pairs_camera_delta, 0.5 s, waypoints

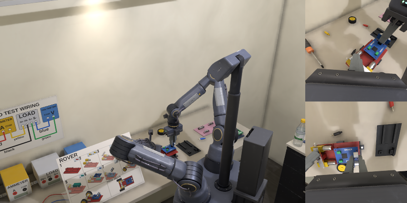R 124 251 1897, 1 88 47, 82 -27 50, 13. L 13 286 1856, 21 21 95, 97 11 -24, 0. Base. Camera 1232, -1 -88 -47

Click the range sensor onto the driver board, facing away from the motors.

R: position x=+0 y=+9 z=+5 grip=-13 | L: position x=-1 y=+10 z=+4 rotation rx=-1.5 ry=-0.4 rz=+0.1 | base forward=+0 left=+0 turn_left=+0.0
